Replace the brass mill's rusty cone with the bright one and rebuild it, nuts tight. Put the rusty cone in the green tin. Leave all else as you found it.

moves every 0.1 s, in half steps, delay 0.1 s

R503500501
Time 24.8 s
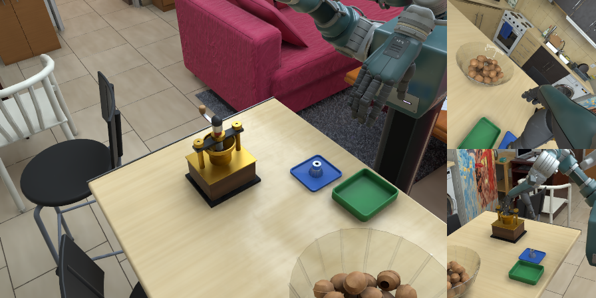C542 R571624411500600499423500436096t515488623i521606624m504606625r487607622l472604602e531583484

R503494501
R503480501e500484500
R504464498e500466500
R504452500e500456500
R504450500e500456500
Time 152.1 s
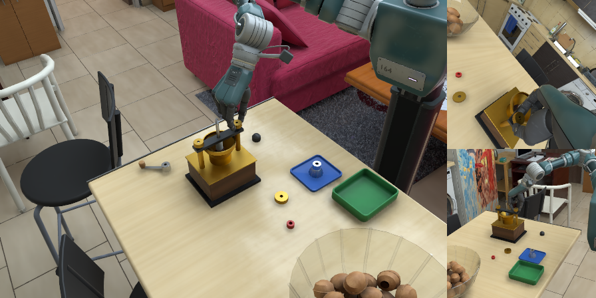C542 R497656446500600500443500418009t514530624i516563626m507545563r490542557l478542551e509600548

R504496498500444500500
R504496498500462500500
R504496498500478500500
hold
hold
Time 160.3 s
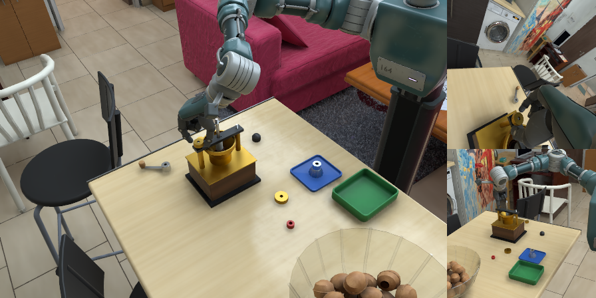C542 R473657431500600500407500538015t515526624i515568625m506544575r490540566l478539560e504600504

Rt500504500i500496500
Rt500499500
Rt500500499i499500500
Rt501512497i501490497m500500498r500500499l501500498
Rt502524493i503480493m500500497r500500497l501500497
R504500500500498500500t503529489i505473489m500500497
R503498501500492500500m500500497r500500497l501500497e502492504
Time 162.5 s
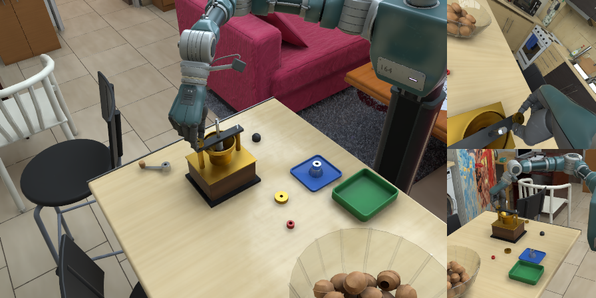C542 R473657431500600501476501403009t516530624i516563625m507545563r490542556l478542551e502610532

R503500497499402498500
R503500497498400496500
R505500496497410499500t501518494i503484494r500501500
R505500496497432499500t499503499i500497499r500501500
R505500498499456498500t499499500i499501500r500499500
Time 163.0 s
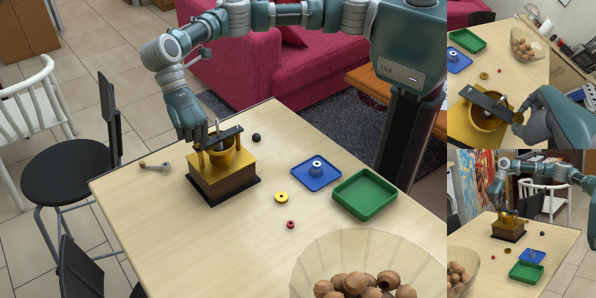C542 R472657431499600500554500416009t517530624i516563625m507545563r490542556l478542551e500620518

Rt499499500i499501500r500499500
Rt499499500i500502500
Rt499499500i500502500
Rt498495499i500505500m500499503r500499502l500499502
R504498498500498500500i500504500m500499506r500499503l500499503
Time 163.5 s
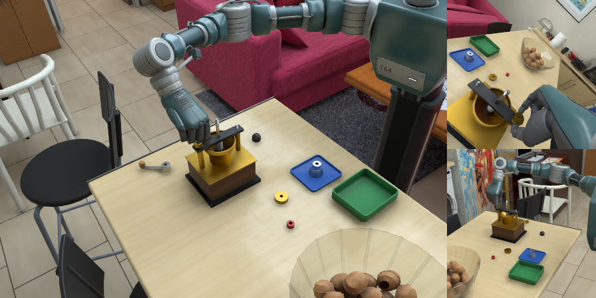C542 R472657431500600500565500424015t517526625i515567625m507545563r490542556l478542551e500620512

R504498500500506500500t499495500i500504501r500499503
R503496503500522500500m500500506r500499506l501499505
R502496504501550502500t500499500m500500505l501499503e501492552
R503496501501580502500m500499504l500500503
R503496503500598500500t500501500m500500502r500500502l500500502
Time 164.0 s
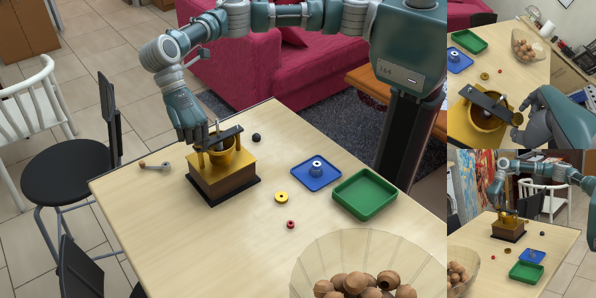C542 R472657431500600500544501410022t515521624i515572626m507544572r490540563l479540556e500619517

R504494500500598500500m500500502r500500502
R504498500500594500500l501499502
R504500498500590500500
R503500501500590500500
R504498498501592502500
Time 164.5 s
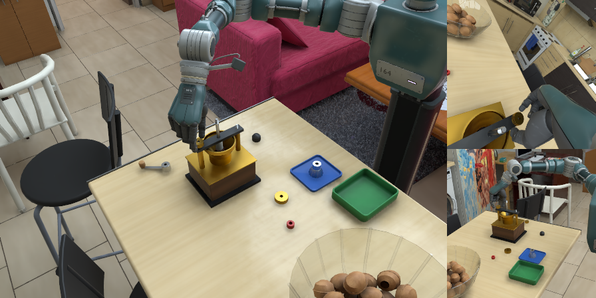C542 R473656431501600500461500408021t515522624i515572626m507543574r490540565l479539559e502615532

R504498498501596502500e493490466
R504498498501602502500t500501500i500497499
R503500501501608502500t500506499i500492498m500500499r500501499l500500499
R504500500501610502500t500504500i500494500m499500500r500501501l500500501e497484414
R504500498501608502500t500504500l500500501
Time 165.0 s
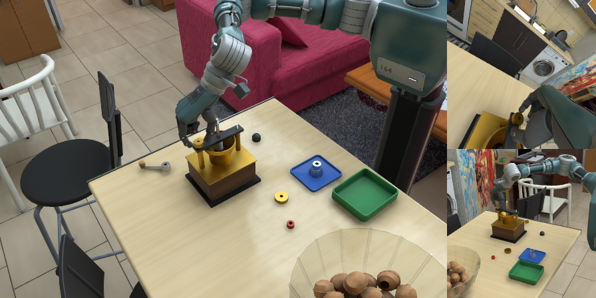C542 R473656431500600500403500474015t515525624i515567625m507543574r490540565l479539559e501611523

R504500500503596501500t500502501i500503501
R504502500502570499500t500503501
R504502500502536499500t500504500
R505502502502496499500t500502499i500496499e501494497
R503500501502458499500t500507498i501490498m500500498r500500498l500500498
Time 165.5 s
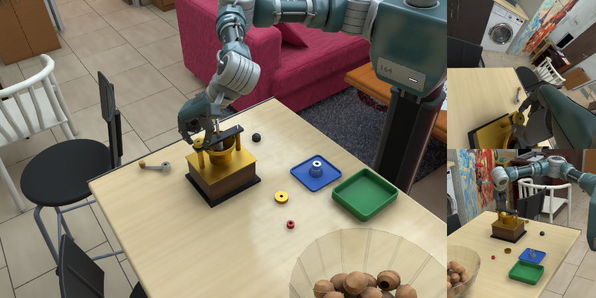C542 R473657431500600500406500533012t515529625i515568626m506543574r490541566l479539560e501609505

R501498502500424500500t501512496i502484496m501500497r500500497l500500497
R501500502499402498500t501516495i502483495m501500497l501500497
R503500501499392498500m500500497r499500497l501501497e500518588
R502500499500392500500t500516495m500500497r499500497
R502498499498394501500m500500497r500500497l500500498e506518567
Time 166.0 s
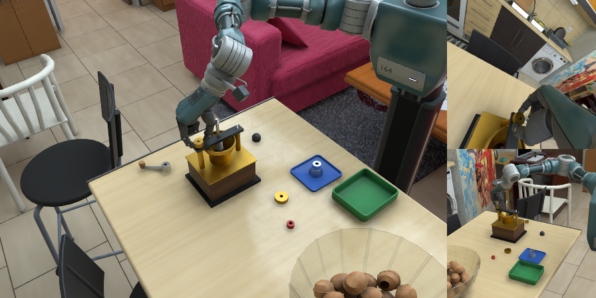C542 R473657431501600501409501458008t516530624i515564625m506544570r490541562l479540556e501611522

R502500499497398499500m500500497r500500497l500500498
R500500500497404499500m500500497l500500498
R502500499499406498500m500500497r500501497l500501498
R502500499499406498500
R501498497497408499500m500501497r500501498l500501498
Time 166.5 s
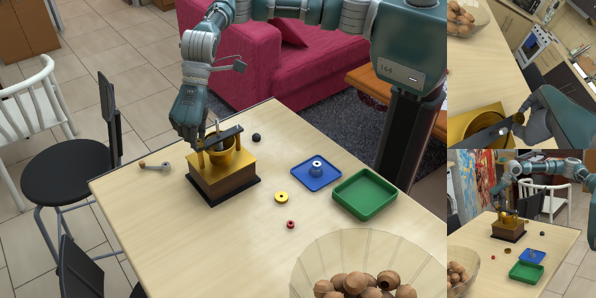C542 R473657431500600501475501403009t516530624i515564625m507544565r490541558l478541553e501616532

R502500499497406497500
R504500498499400498500
R504500498499406498500t499509498i501492498
R505498498499428498500t500501500i500499500m500499501l500500501
R505498498499464498500t500499500i500501500
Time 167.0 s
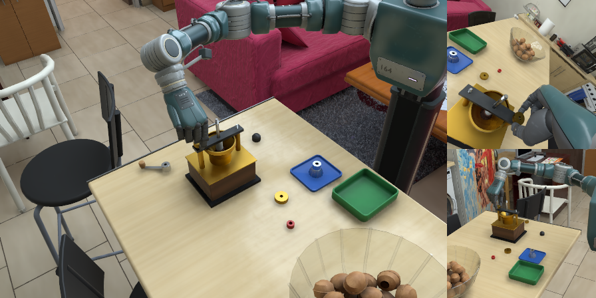C542 R472657431500600500555500416010t517530624i515564625m507545563r490541557l478541551e500622518

R504498498500504500500t499499500i500501500
R504496498500542500500t499499500i500502500
R503496501502576499500t499498500i500503500
R503496503502594499500t499494500i500505500m500500502r500500502l500500502
R504496500501598502500t499495500i500505500m500500506e509484568
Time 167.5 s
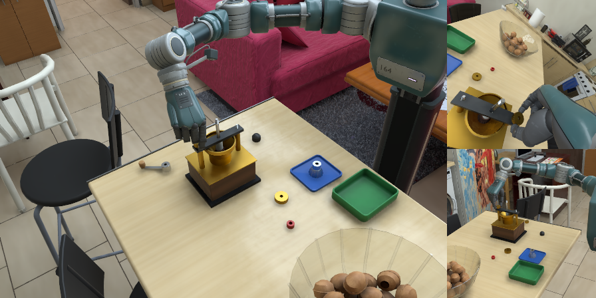C542 R472657431500600501528501404014t517526624i515567625m507544564r490541557l478541552e500622521

R504498500499596503500t499496500m500500506r500499506l501498504
R504498500498594501500t499499500m499500506r500499504l501499503
R504500500500594500500i500501500m499500505l500500503
R504498498500598500500m500500502r500500502l500500502
R504498498500602500500t499501500m500500502r500500504l501499503e494494463
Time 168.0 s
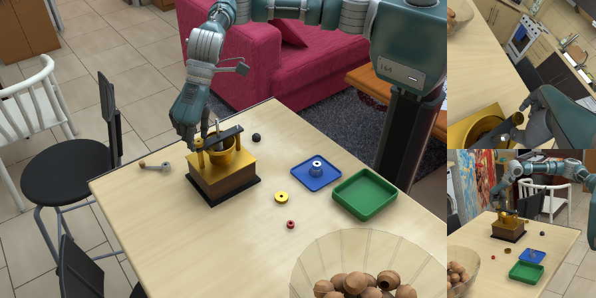C542 R473656431500600501445501416021t516522624i515572625m506543573r490540563l478540557e501617532

R504498498501606502500t500503500i500498500r500500503l501499502
R502500499501610502500t500508499i501493499m500501500r499500500l501500500
R504498498501610502500t500505500i500495500m500501501r500500501l500500501
R504500500503608501500t500504500i500496500e501490403
R504502500503590501500t500498500i499498500m500500501r500500501l500500501
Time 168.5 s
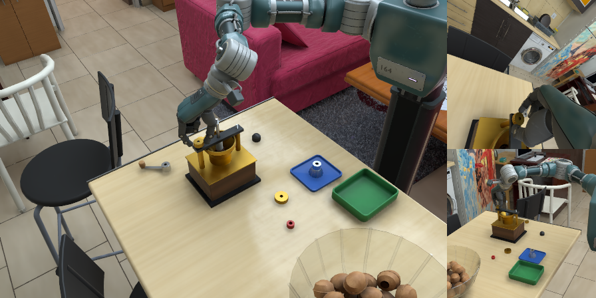C542 R473656431500600499400500497013t515527624i516567625m506544574r490540566l479539559e500615517

R504502500503566501500i500496500e506492436
R505502502502528499500e506478473
R503498501502490499500t500501500i500501500
R503498501502450499500t501508498i501494498m500500499r500500498l500500499
R503500501501418497500t501514497i502488496m500500497r500500497l500500497
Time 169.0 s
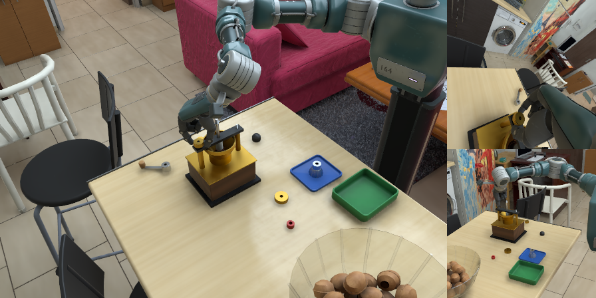C542 R473657431500600500403500525014t515527624i515566625m506544574r490540566l479539560e501611506

R503500501499398498500t501516496i502484495r500500497l501500497
R503500501497392499500m500500497r500500497
R503500501497392499500m500500497r500500497l501501498
R502500499499396498500m500500497r500500497l501500498
R502500499500400500500m500500497r500500497l500500498e505516541
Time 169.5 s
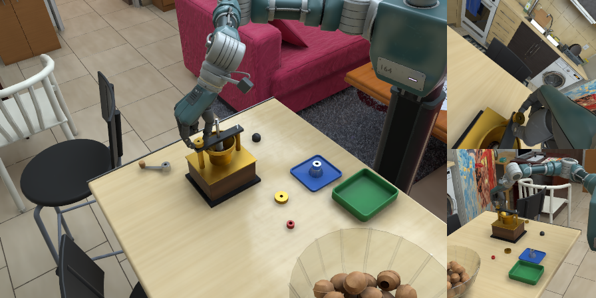C542 R473657431500600501421501439009t516530624i515564625m506544570r490540562l479540556e501615527

R502500499497404499500m500500497r500500497l500500498
R502500499497406499500
R502500499497406499500m500500497r500501498l500501498
R501500497499404498500
R503500497499402498500m500500497r500501498l500501498
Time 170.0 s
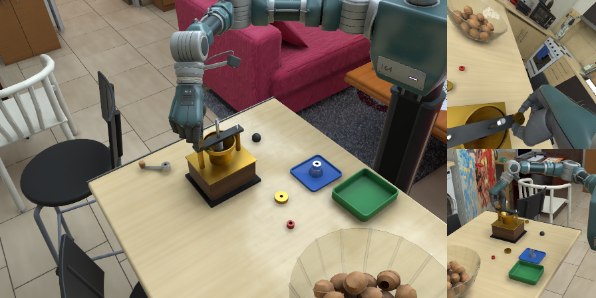C542 R473657431499600500496500400009t516530624i515564624m507544565r490541558l479540553e501620531

R504500498499398498500t499513496i502487496
R504500498499412498500t499506499i501495499m500501500r500501500
R505500498499438498500t499500500i500501500m500500502r500500501l500500501
R505498498499478498500t500499500
R504498498501514497500t499499500i500502500
